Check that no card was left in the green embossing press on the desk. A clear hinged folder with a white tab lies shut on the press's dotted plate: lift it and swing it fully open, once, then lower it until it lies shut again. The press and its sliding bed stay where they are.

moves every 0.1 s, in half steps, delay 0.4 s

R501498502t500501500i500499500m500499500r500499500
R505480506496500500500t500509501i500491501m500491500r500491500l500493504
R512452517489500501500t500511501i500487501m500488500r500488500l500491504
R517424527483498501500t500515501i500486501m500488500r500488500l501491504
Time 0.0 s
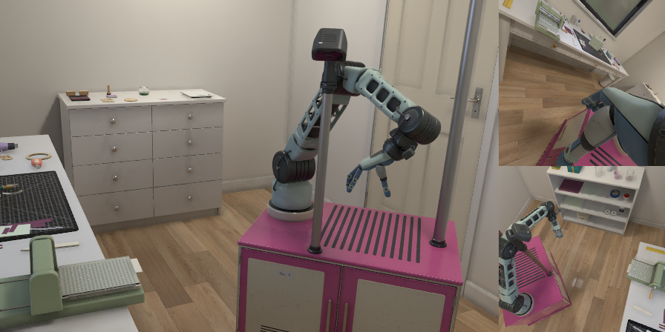C517 R583611568500600501405500532081t513490603i518589604m503590605r489590602l476588586e578547660

R517406532479498503500t500513500i500488500m500488500r500488500l501491503
R516398535478500501500t500512500i500489500m500488500r500488500l500488502
R511394534477500497500t500512500i500490500m500488500r500488500l500484501
R506394532476498496500t500512500i500488500m500488500r500488500
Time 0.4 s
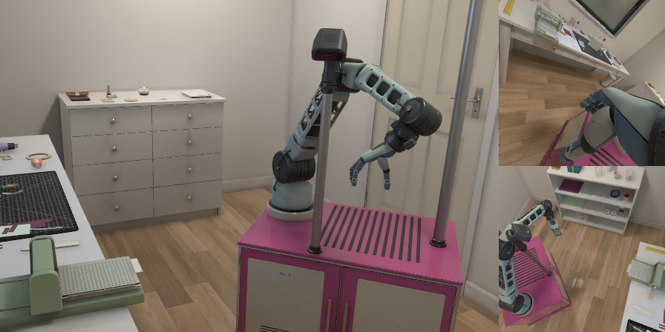C517 R584604570500600495405502532068t513499604i518578605m503580605r489580602l476580589e578545663

R499396531476498496500t500510500i500488500m500488500r500488500l500489500
R492394530477498493500t500509500i500494500m500495500r500495500l500495500
R486394526479498492500t500503500i500496500m500495500r500495500l500496500
R478396523478498490500m500499500
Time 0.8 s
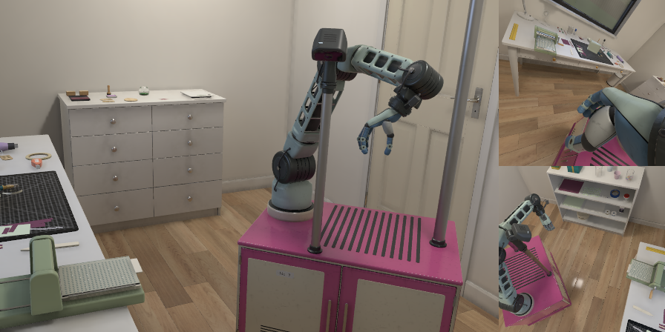C517 R587582576501598478405508531039t513514605i518565606m503566605r490566602l477565592e575537676

R471398522477498488500t501506498i500494499m500496499
R463400519476498487500t500501500i500499500m500499500
R452404515475498485500t500507498i500496499m500497499
R444412512476498482500t500499501i500502500m500499500
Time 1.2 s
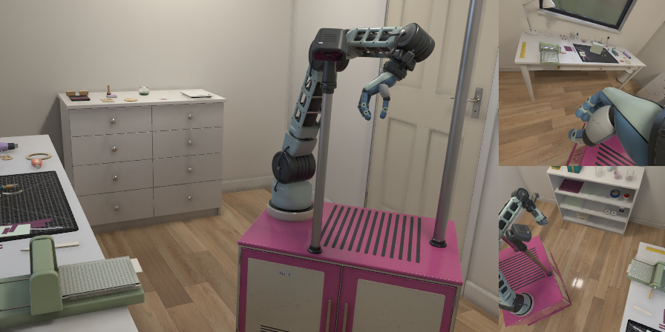C517 R585559582506592462405517527021t513522605i518556606m503557605r490557602l477558592e568532687

R433418508476498482500i500502500
R423424504476498480500t500497501m500501500
R416434503475498479500
R409444502473498479500
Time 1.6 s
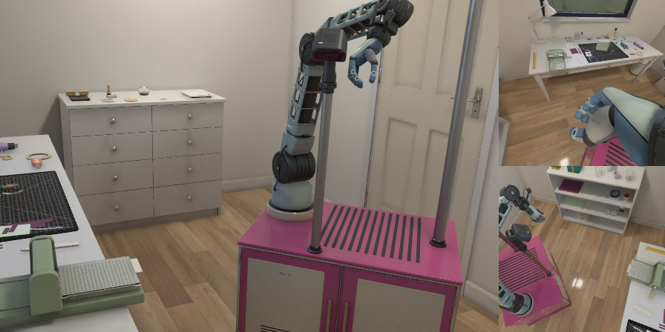C517 R576538585516583446408532521014t513527604i518552605m503554605r490555602l477557592e560528697

R404456502472498478500
R402470503471498476500
R402482507470500478500
R406498512469502479500e466498566
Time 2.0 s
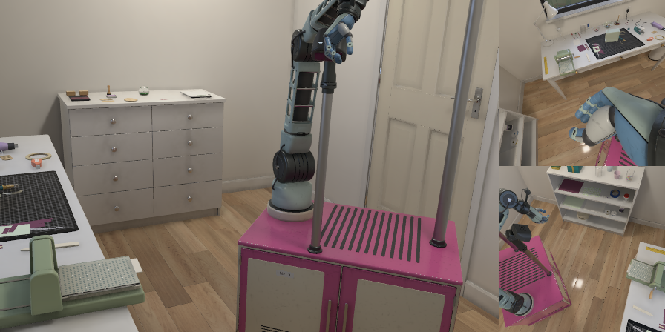C517 R559522586529568433414549512018t513524605i518554605m503555605r490555602l477557592e553526706

R413512516469504479500e464500571
R421526519469506479500
R426536525468508482500
R437546526468510484500
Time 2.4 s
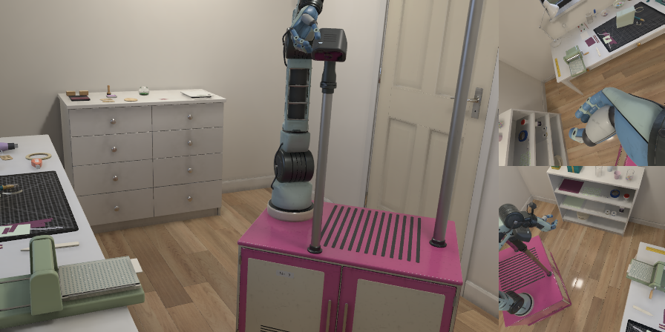C517 R540516586538549422422563501018t513524605i518555605m503555605r490555602l477557592e546525717

R447554529468514484500
R455562527470516483500e482514567
R460568529471518485500e490512560
R468572526472520486500
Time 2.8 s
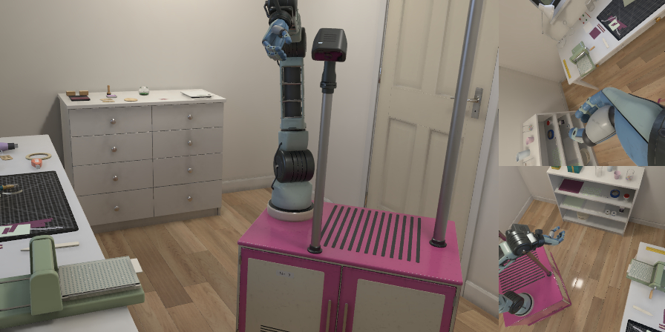C517 R521521591540519410433573486018t513524605i518555605m503555605r490555602l477557592e540525733

R469576523474522486500
R473580517475524485500
R477582513476524487500
R477586504478526486500
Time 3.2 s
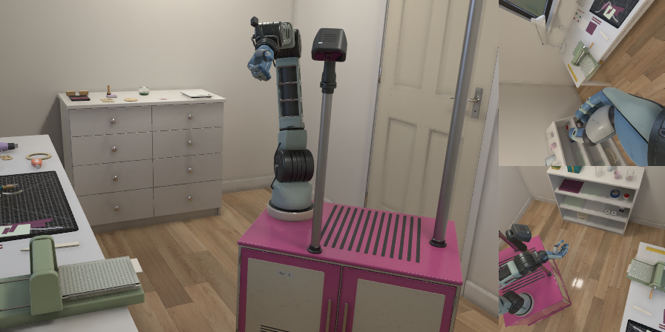C517 R511534596529493405440576476018t513524605i518555605m503555605r490555602l477557592e536528748

R474588492480528485500
R473590479484530483500
R470590468489530481500
R465590457494532481500
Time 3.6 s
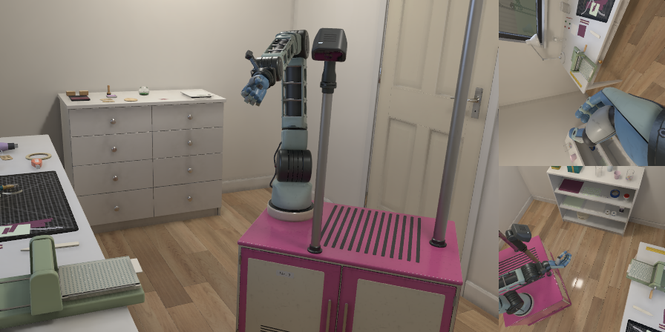C517 R504552600510473404443578472018t513524605i518555605m503555605r490555602l477557592e544528751

R463588449495532480500
R465582441500530480500
R466576436502528479500
R465574433502528479500
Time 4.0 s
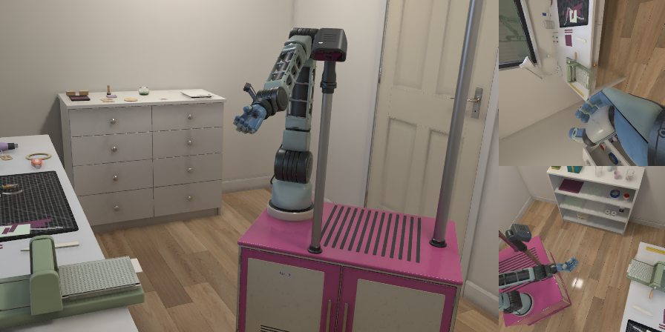C517 R496571595485463408448582475018t513524605i518555605m503555605r490555602l477557592e552525735

R465572428503526479500
R465568428504526480500
R465568428504526480500
R464566426504524480500
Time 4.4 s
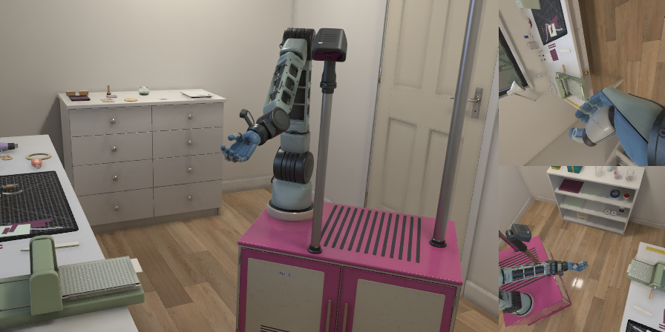C517 R487589583459467415457589486018t513524605i518555605m503555605r490555602l477557592e545525712

R462564427503524479500
R462564425505524478500e472548401
R462564427506522480500
R462564425503522479500
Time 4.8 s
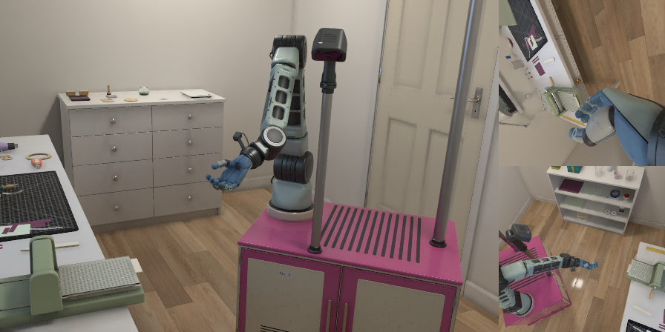C517 R478605567439477424469595496018t513524605i518555605m503555605r490555602l477557592e535530688

R459562429503524479500
R457562430505522478500
R454564429504522476500
R453560431504522474500
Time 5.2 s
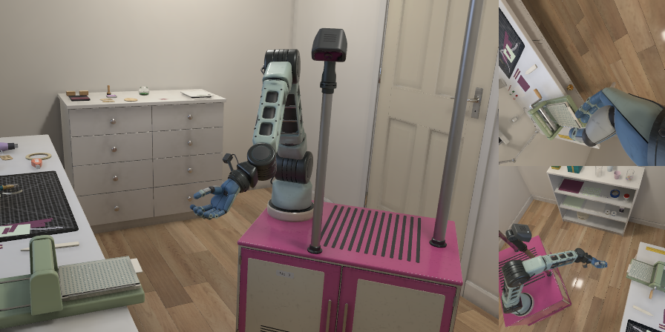C517 R469620551424491436485599504018t513524605i518555605m503555605r490555602l477557592e528541666

R451560432505522473500
R457552445506518475500
R467540460504514480500
R479520479501508488500
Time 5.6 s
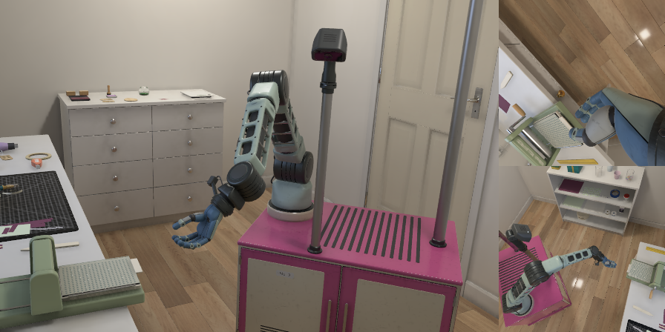C517 R458634536413508451504600508018t513524605i518555605m503555605r490555602l477557592e518556648

R492506493
hold
hold
hold
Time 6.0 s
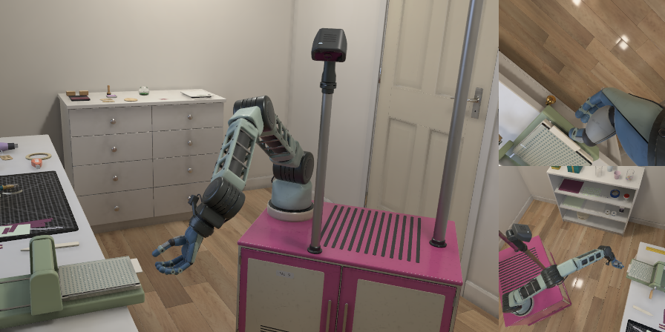C517 R449646525410524463522597510018t513524605i518555605m503555605r490555602l477557592e506576635

hold
hold
R503494503
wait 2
R503498501
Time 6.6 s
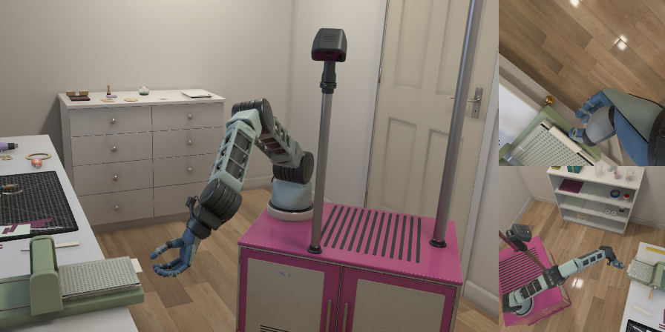C517 R449646525411525463523597510018t513524605i518555605m503555605r490555602l477557592e505578634

hold
R500496500
R487492495499500498500
R474490492
R467492491
R471494489
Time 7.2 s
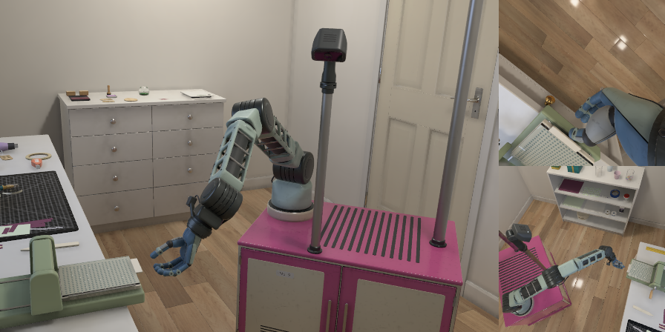C517 R449646525411525463523597510018t513524605i518555605m503555605r490555602l477557592e505577634

R475496489
R481494491
R487492495505500502500
R494484496511500506500
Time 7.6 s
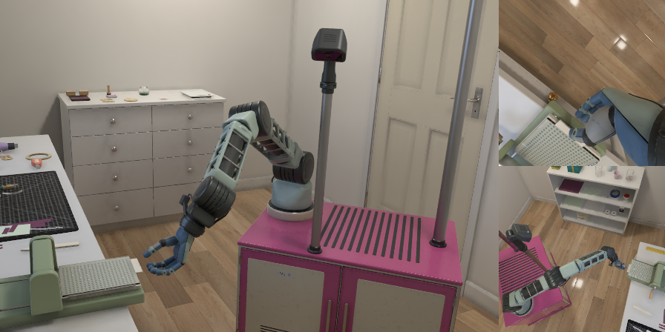C517 R444645523411526463524597510018t513524605i518555605m503555605r490555602l477557592e503580633

R498482496514500507500
R499484498514500507500
R502488499509500505500
hold
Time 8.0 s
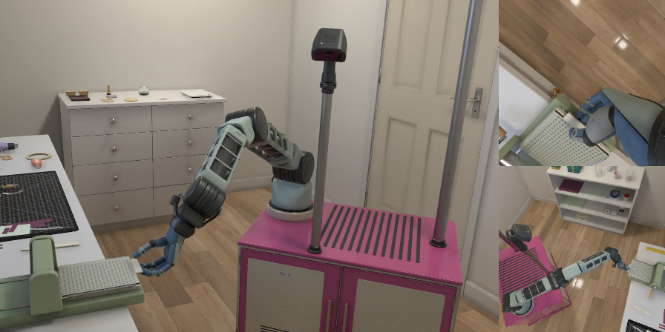C517 R439644521411526463524597511018t513524605i518555605m503555605r490555602l477557592e501585631

R503496501i500499500
hold
R503496501501500502500t500505500m500496501r500494500l500495500
R500494500502500504500
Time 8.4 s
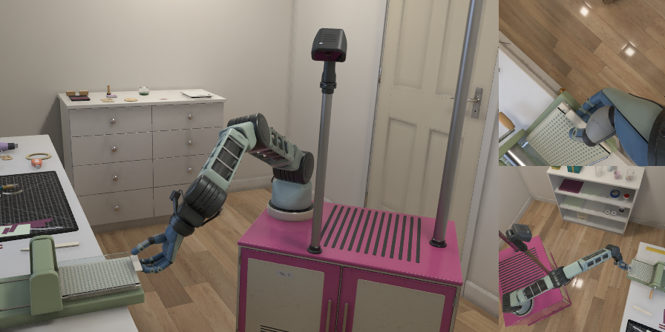C517 R438641521410526465520596520019t513524605i518555605m503555605r490555602l477557592e503589628

R499492498505500506500t500505500m500495500r500496500l500495500
R501490497507500510500t500505500m500494500r500501499l500495500
R501488497508500512500t500505500m500494500l500495500
R501484497509500516500t500505500m500499500l500495500
R503482497513498518500t500505500m500501499l500495500
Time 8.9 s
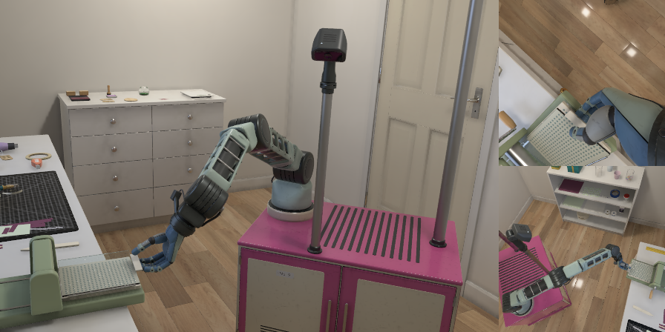C517 R439641520409525466519596521016t513526605i518555606m503554606r489553603l477555592e503589628

R505480496517496523500t500501500i500498500m500497499l500498500
R506478493520496528500t500504498i500496499m500495498
R507476490520496530500t500503498i500497499m500495499
R508474490522496529500t500504498i500497499m500496499
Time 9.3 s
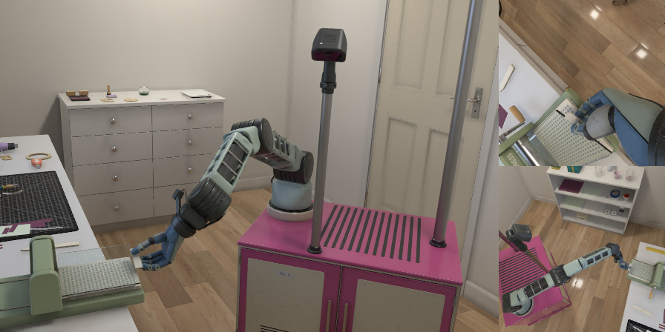C517 R438639520408519467510596527006t513533605i518554605m503548606r489553602l476548592e506592625

R508476490522494529500
R508478490521492528500
R509478487521492528500
R509480487523492527500m501495498
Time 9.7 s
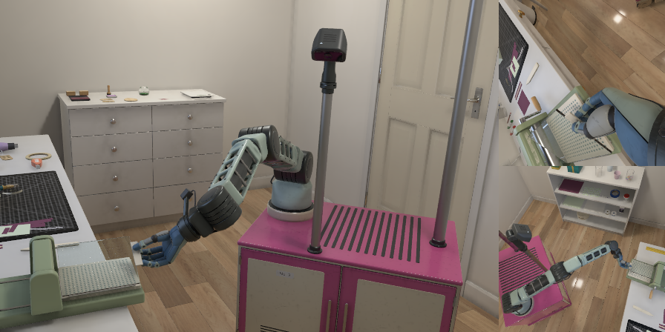C517 R439634518406506466491591541003t513534604i518551605m503548606r489553602l476546592e511596621

R510480484523492527500
R510480484523492527500
R510482484525490526500
R510482484526490523500
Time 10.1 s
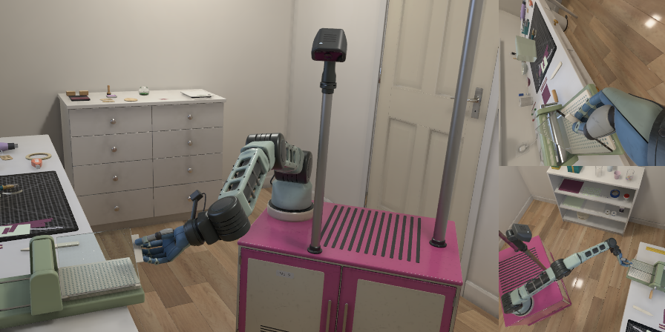C517 R440630515409493460470578555002t512535604i518550604m503548606r489553602l476546592e516600617

R510484482526490523500
R511484482526490523500e520514491
R513486481526490523500t502504499m500495498l499500500
R513488481526490523500l501500500
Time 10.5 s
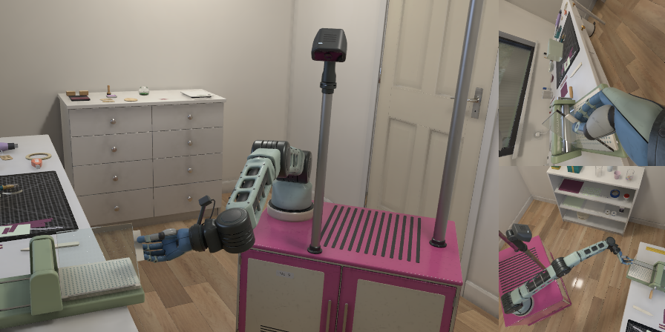C517 R442626511414484452453559565002t512534604i518550604m504548606r489553602l476546592e520604615

R511490480528492522500
R512490479528492522500
R512492479527490521500
R512492479527492521500
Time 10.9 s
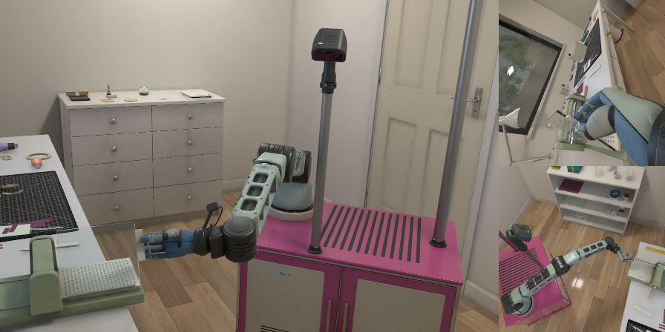C517 R444623506421481442439536571003t512534604i518550604m504548606r489553602l476546592e524607613

R513494476530492522500
R513496476529492520500
R512498477529494520500
R513500476531494519500
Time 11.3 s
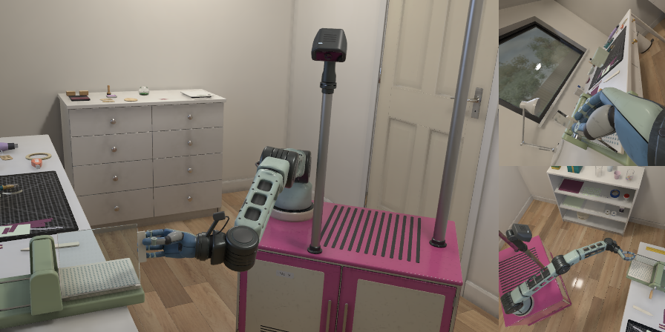C517 R446622501428483433431510571003t512533604i518550604m503548606r489553602l477546592e526610612

R513500476531494519500
R512502479528494518500
R511502482525494515500
R509502485519494513500
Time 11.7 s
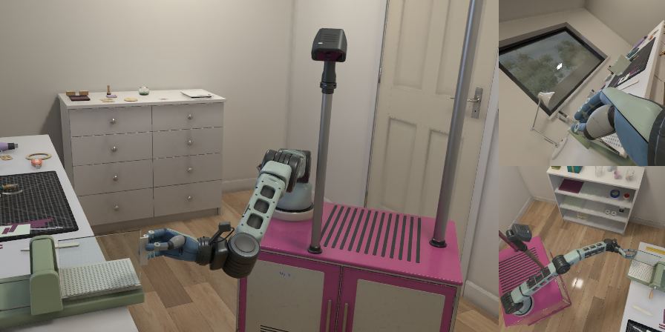C517 R449622495434489426427483567004t512533605i518550604m503547606r489553602l477546592e527613611

R507500490513496509500
R506500495509498505500
R505500496
hold
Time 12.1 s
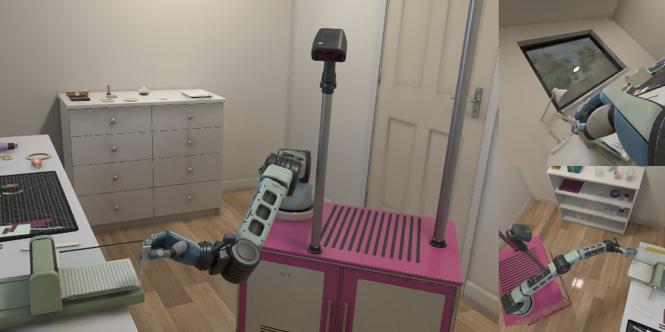C517 R451623490438497421428461558004t512532605i518550604m503548606r489553602l477546592e527615610

hold
R499496503491500495500
R495494509482502489500
R491490519473504484500
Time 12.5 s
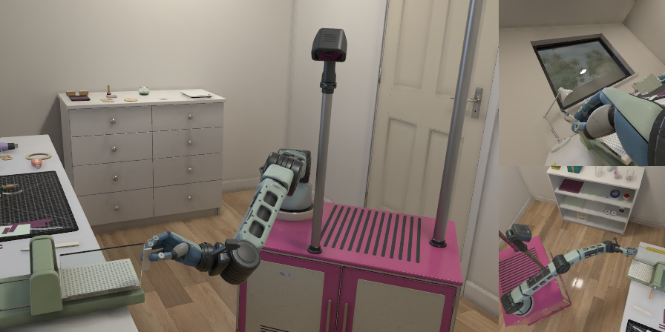C517 R452624489439500421430453553003t513534604i518550604m503549606r489553602l477546592e528615610

R490488526469504481500t500506499m500496499
R490490526469504479500
R490494526467506480500
R488496527467508480500
R488496527469508479500
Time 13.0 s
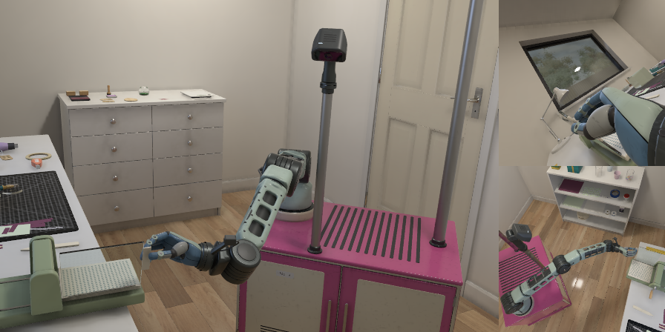C517 R451623491438495422428464559004t513533605i518550604m503548606r489553602l477546592e527615610

R488498527469508479500
R488500527469508479500
R490504526470508478500e497490503
R490504526470508478500
